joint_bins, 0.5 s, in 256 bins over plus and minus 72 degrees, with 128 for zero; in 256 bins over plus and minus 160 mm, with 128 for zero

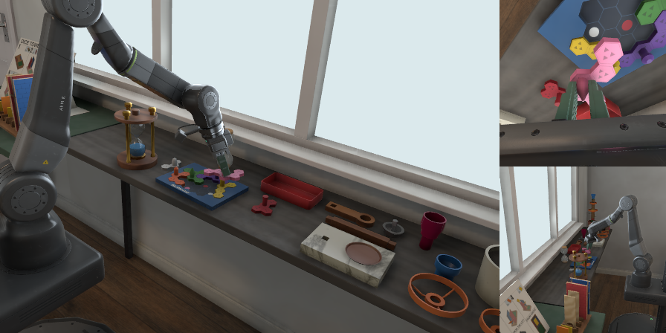R joints 17 26 96 -11 40 29, 510 -237 100, 27 -21 -94, 63 78 0, 14. Torso joints 306. Base. Camera -320 -842 604, 77 48 -43, 57 -82 9

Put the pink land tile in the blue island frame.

111 124 137 108 137 195 0 128 128 128 128
